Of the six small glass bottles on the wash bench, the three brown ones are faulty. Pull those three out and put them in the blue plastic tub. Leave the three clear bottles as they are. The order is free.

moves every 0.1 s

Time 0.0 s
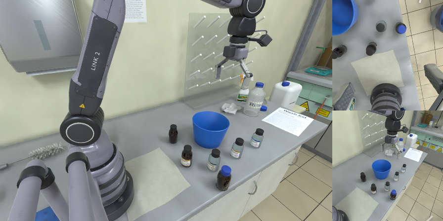C530 R548542363500600500547500412092

R500500500500500500470
R501505499
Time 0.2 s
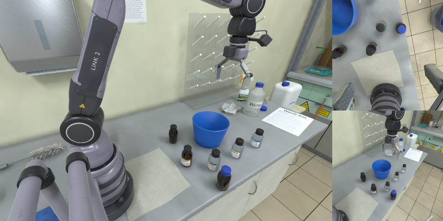C530 R548542363500600500547500412091

R502513497
R503528494500503500500
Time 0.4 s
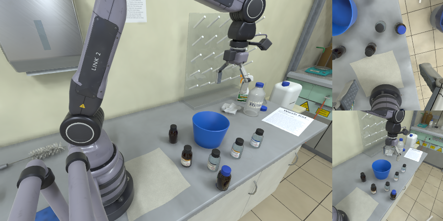C530 R549545362500600500547500412079

R505542491500507500500
R507551489500510500500
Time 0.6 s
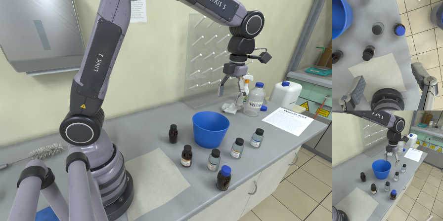C530 R550555360500600500541500409063

R507555488500512500500
R507556488500513500500
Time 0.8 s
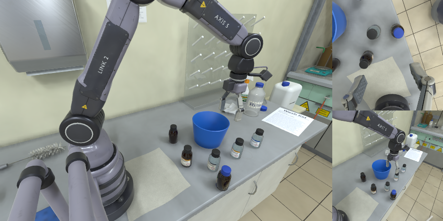C530 R552567358500600500533500406062

R507556488500513500500
R507556489500513500500
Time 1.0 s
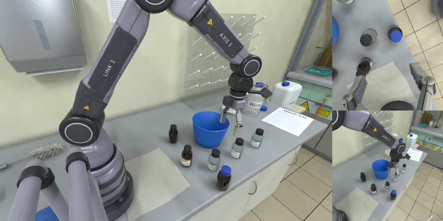C530 R553575356500600500526500404062

R507557489500514500500
R506556489500512500500
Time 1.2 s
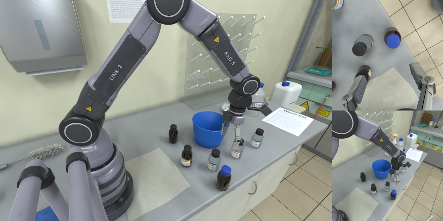C530 R554587354500600500516500401062

R506554490500509500500
R505545492500505500500
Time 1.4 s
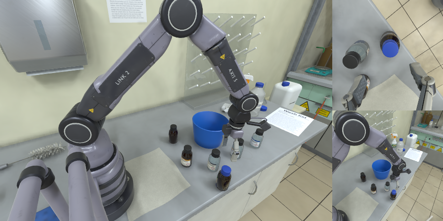C530 R556601351500600500509500400062

R503532495
R502517498
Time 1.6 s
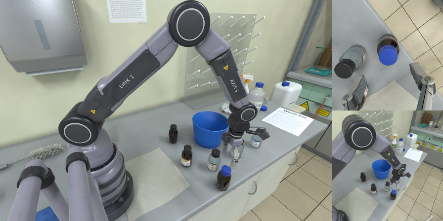C530 R556607350500600500508500400062

R501507499
hold
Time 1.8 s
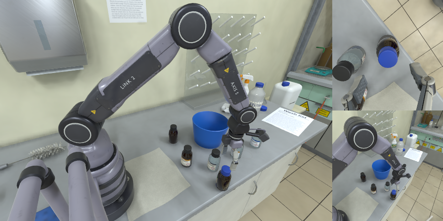C530 R557608350500600500508500400062

hold
R500500500
R501505500
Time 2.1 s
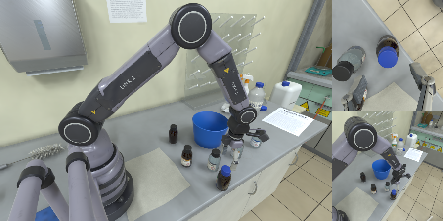C530 R557608350500600500508500400062

R502513500
R502521500
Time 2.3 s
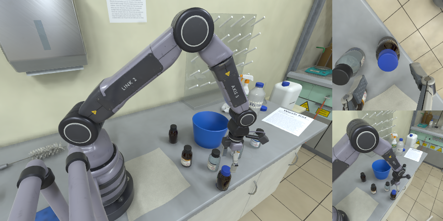C530 R557611350500600500508500400062

R501526499
R500523499
